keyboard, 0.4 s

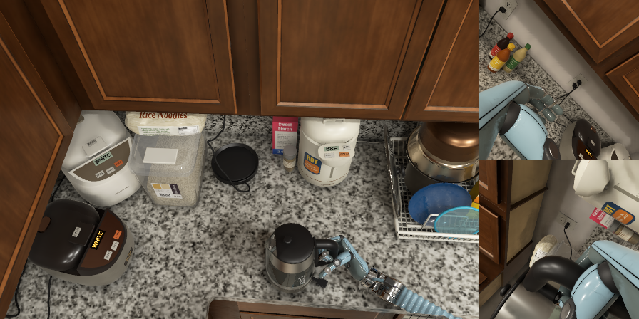R 141 1226 509, -94 -18 -30, -28 -16 95, 23, tips 12 19 125, 19 55 85, 6 60 79, -10 56 78, -20 59 80. L -197 924 69, -4 11 99, 93 -35 7, 108, tips 16 -23 126, 25 -155 127, 7 -155 127, -11 -156 122, -28 -156 103. Camera 1377, -5 83 56, 100 6 0

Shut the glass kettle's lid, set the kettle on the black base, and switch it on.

R> a2 r1 thumb 0 2 1 index 0 3 -6 middle 0 2 -7 ring 2 -1 -14 little 1 -4 -12 L> s1
